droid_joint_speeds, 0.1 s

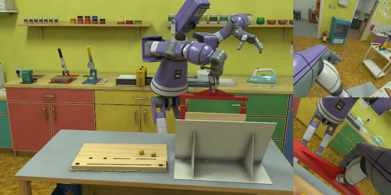R joints 118 0 -114 33 -32 104 52, 523 -3 298, 1 10 -99, -93 36 3, 3, tips 15 38 125, 24 56 125, 7 55 125, -10 43 56. L joints 15 121 28 135 67 -64 146, 477 245 513, 64 -40 -65, -53 -85 0, 96, tips 15 12 123, 21 -106 124, 4 -106 125, -13 -107 122. Torso joints 474. Base. Camera 1934 -858 704, -91 30 -27, 32 95 0

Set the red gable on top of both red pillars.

[-0.02, 0.00, 0.00, 0.00, -0.01, -0.01, -0.01, 1.00, 0.000, 0.000, 0.000, 0.000, 0.000, 0.000, 0.000, 0.000, 0.000, 0.000, 0.000, 0.000, 0.00, 0.00, 0.00, 0.00, 0.00, 0.00, 0.00, 0.00, 0.000, 0.000, 0.000, 0.000, 0.000, 0.000, 0.000, 0.000, 0.000, 0.000, 0.000, 0.000, 0.000, 0.000, 0.000, 0.00]
